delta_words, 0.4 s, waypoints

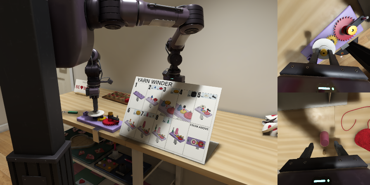R 188 351 1105, 0 100 0, -82 0 58, 71. L -242 397 1064, 0 100 1, 14 1 -99, 33. Base. Camera 482, 0 28 96, 100 2 0

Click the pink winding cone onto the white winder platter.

R right 0 L right 0 ccw 52 close 14 B500500500
